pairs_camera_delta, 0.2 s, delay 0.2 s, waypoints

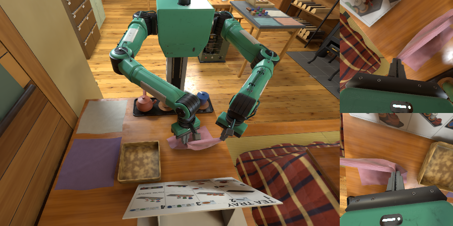R 66 123 688, 2 71 71, -87 36 -33, 2. L 246 113 706, -8 68 73, -77 -51 39, 2. Base. Camera 725, 2 -65 -76

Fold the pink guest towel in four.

R: position x=+5 y=+38 z=-25 rotation rx=-1.5 ry=+1.4 rz=+1.4 grip=+1 | L: position x=+5 y=+38 z=-25 rotation rx=-2.0 ry=-0.8 rz=+0.6 grip=+2
